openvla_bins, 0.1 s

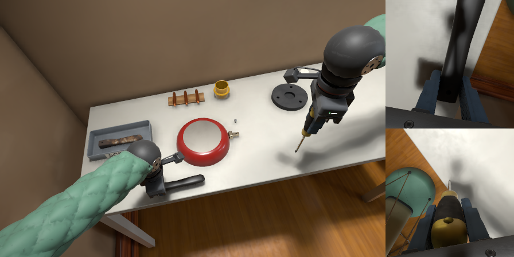R 303 -14 559, 10 58 81, 20 -81 55, 33. L -102 191 715, 9 57 81, 22 78 -58, 26. Base. Camera 716, -10 -58 -81

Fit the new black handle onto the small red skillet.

128 128 128 128 128 128 0 132 118 121 128 128 128 0 128 128 128
